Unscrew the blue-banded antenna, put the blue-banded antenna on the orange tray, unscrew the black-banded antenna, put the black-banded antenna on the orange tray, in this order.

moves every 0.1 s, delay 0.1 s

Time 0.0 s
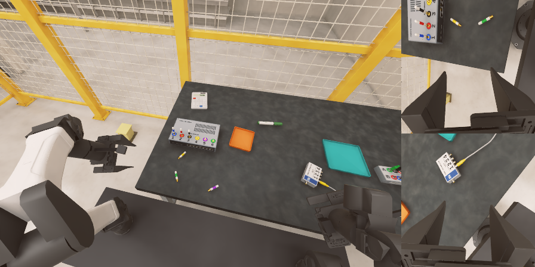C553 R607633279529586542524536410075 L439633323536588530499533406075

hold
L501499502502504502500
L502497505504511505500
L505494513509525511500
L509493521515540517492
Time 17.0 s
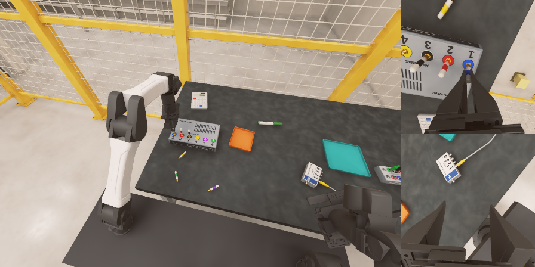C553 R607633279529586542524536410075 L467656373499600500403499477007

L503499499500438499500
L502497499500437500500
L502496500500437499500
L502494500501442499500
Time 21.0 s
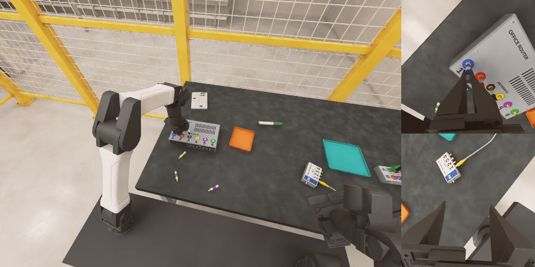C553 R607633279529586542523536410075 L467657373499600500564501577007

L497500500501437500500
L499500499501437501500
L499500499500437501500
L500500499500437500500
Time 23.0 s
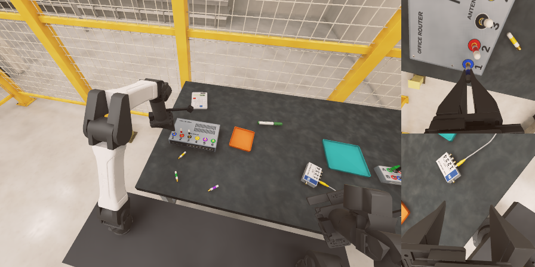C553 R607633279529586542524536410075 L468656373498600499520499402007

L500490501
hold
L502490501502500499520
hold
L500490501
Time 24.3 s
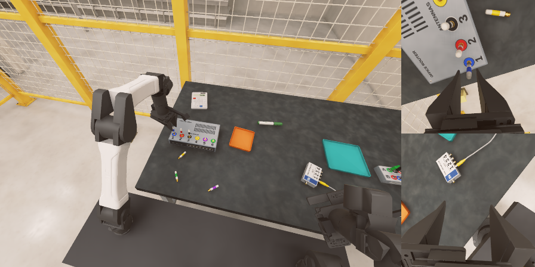C553 R607633279529586542524536410075 L468654373499600500442500419027

L499502499499563500500
L500502500499563500500
L500503500499563500500
L499503500499563500500
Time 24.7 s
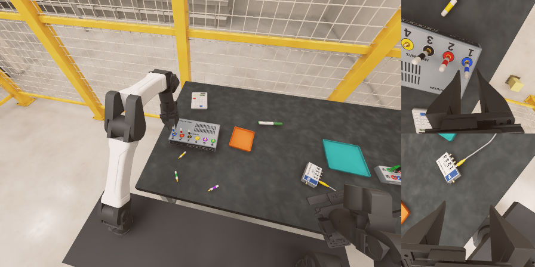C553 R607633279529586542523536410075 L467654372499600500400499502027

L499503500499563500500
L499503501499563500500
L499503500499562500500
L499500501500563500500
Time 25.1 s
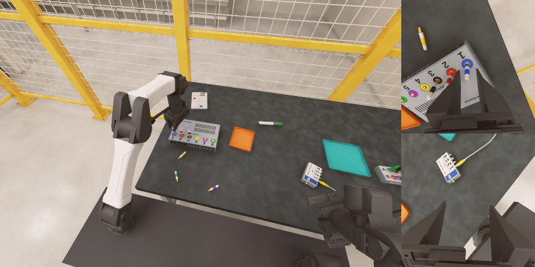C553 R607633279529586542523536410075 L466655373499600500429500570027

L500498502500562499500
L501498502500563499500
L502499501500562499500
L502500500500561500500
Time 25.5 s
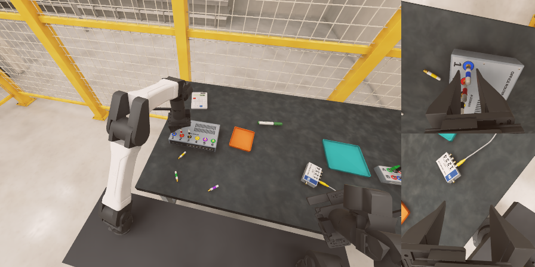C553 R607633279529586542524536410075 L466656373499600499507501600027

L501500501500557500500
L501499500500543500500
L503499499500523500500
L501498500500507500473
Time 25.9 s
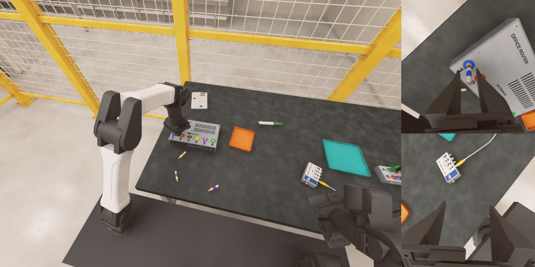C553 R607633279529586542524536410075 L466656373499600500574501568027

hold
hold
hold
L499499500501487500500
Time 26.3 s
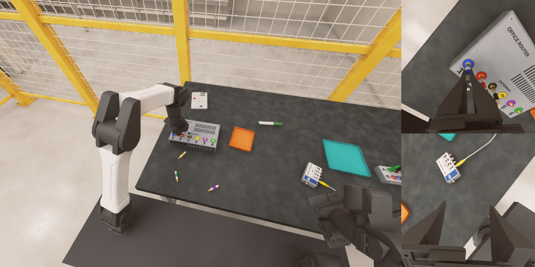C553 R607633279529586542524536410075 L467657373499600499578501563007

L498500500501464500500
L497500500501445500500
L497500500501438501500
L497500500500437501500
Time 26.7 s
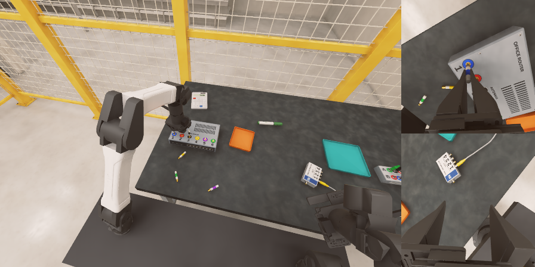C553 R607633279529586542524536410075 L467657373500600500546500589007

L499500499500438501500
L500500499500437500500
L500500498501437500500
L501500498500437500500
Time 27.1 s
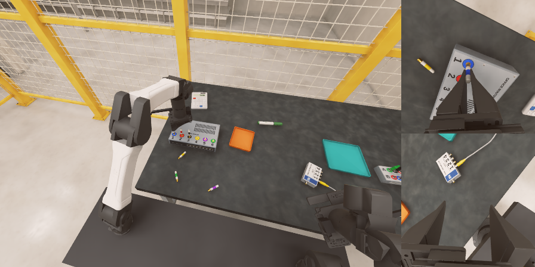C553 R607633279529586542524536410075 L466656373500600500452500588007

L501500499500437500500
L502500499500437500500
L502500499500438500500
L502500499500438500500
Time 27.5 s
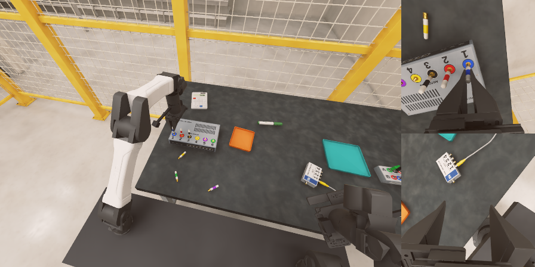C553 R607633279529586542524536410075 L467656373499600501402499520007

L503500498500437499500
L503499498500437499500
L503498499500438499500
L503496500500437499500
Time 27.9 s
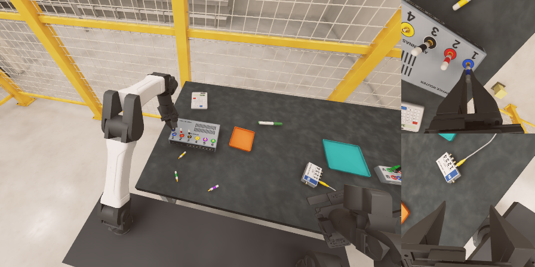C553 R607633279529586542524536410075 L467656373499600501421499439007

L502494500500437499500
L502493500500439499500
L502491500501443499500
L500490501502457499500
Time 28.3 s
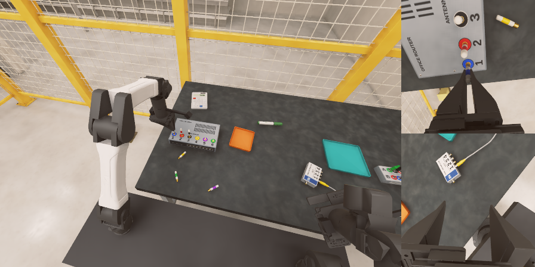C553 R607633279529586542524536410075 L468656373498600499494499400007

L500490500502477499500
hold
hold
L501490500501500499520
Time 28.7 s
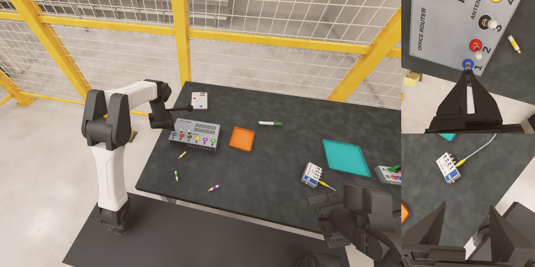C553 R607633279529586542524536410075 L467656373498600499523500403007

hold
hold
hold
L501491501501504499500
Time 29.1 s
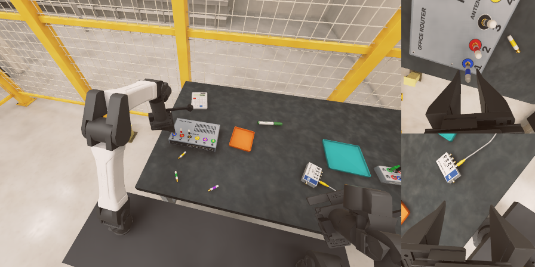C553 R607633279529586542524536410075 L467656373498600499523499403027

L502491500501524499500
L503493500501546498500
L502498500500559499500
L499502499498562500500
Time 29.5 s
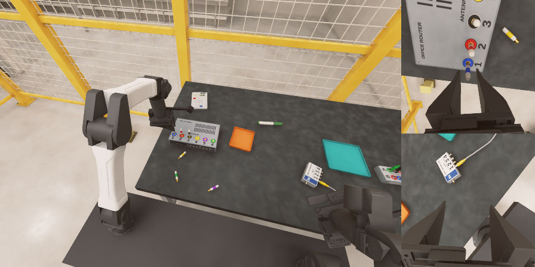C553 R607633279529586542524536410075 L468653373499600501492501400027

L497503498498562501500
L497503498499562500500
L498502498499563500500
L499502500499563500500
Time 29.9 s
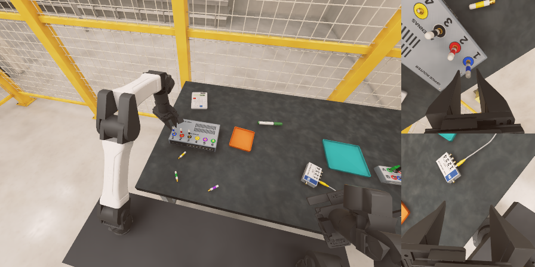C553 R607633279529586542523536410075 L467654372499600500414499450027

L500502500499563500500
L499503500499563500500
L499503500499562500500
L499503501499563500500
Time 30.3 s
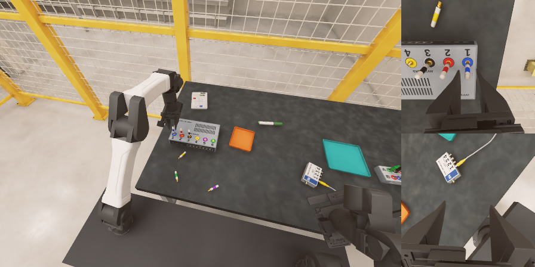C553 R607633279529586542524536410075 L467654372499600500406499533027

L499504501499563500500
L499503500499563500500
L500500501500562500500
L501498502501562499500
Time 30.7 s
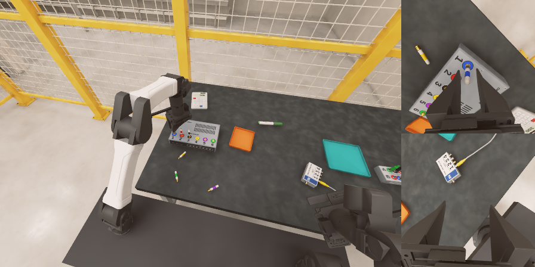C553 R607633279529586542524536410075 L466656373499600499455500590027

L501498502500563499500
L501499501500562500500
L501499501500559500500
L501499500500552500500
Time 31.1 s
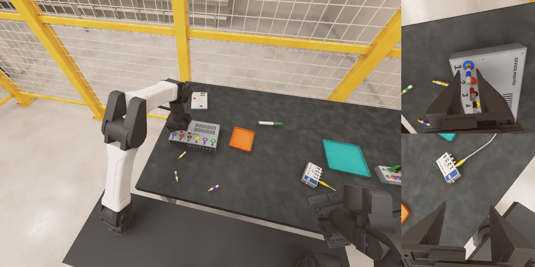C553 R607633279529586542523536410075 L466656373499600500539501592027

L503499500500534500500
L501499500500514500473
hold
hold
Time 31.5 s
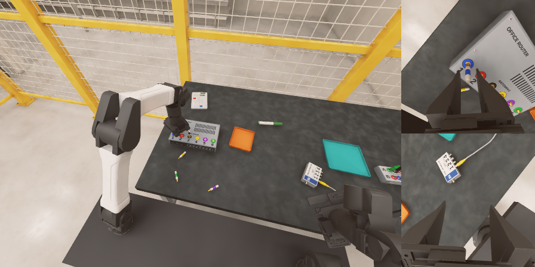C553 R607633279529586542524536410075 L467656373499600500578501563027

hold
L499498501501496499500
L499499500501476499500
L499500500501453500500
